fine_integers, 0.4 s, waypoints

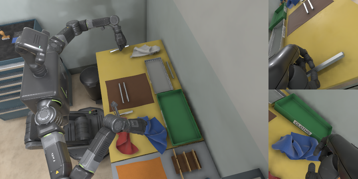R 441 -319 131, -1 0 -100, 100 0 -1, 9, tips 17 30 107, 18 64 108, 7 43 74, -10 40 66, -21 39 59. L 467 382 21, -1 0 -100, -11 99 0, 1, tips 18 -34 106, 19 -57 108, 6 -45 64, -11 -43 56, -22 -42 51. Base. Camera 407 -621 1037, 7 51 -86, 97 -23 -6
44058,-31915,13098,-22148,-22214,51,934,1723,2957,10670,1754,6446,10771,662,4336,7382,-966,4025,6577,-2103,3936,5908,46655,38239,2105,1704,-31317,-60,144,1804,-3426,10623,1939,-5670,10762,628,-4470,6353,-1059,-4274,5629,-2211,-4193,5130,0,0,0

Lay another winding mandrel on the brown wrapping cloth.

44063,-31922,13082,-22147,-22213,52,939,1714,2951,10670,1759,6439,10767,660,4347,7312,-973,4015,6535,-2077,3938,5921,46143,32687,5980,4488,-31119,-8,0,1854,-3886,10420,2003,-5178,10461,629,-4468,6363,-1077,-4301,5599,-2170,-4184,5152,-1,13,-1
